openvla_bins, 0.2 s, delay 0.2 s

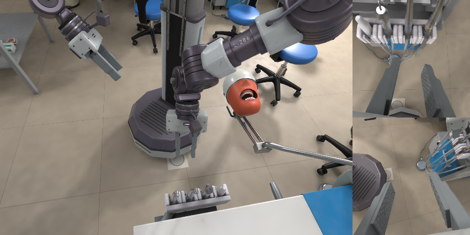R -170 -132 576, 55 60 58, 17 61 -78, 56. L 27 115 584, -2 94 35, -100 -3 4, 34. Camera 1364, 5 -57 -82

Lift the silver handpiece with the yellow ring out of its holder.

127 140 125 128 152 134 136 116 145 135 113 117 118 82
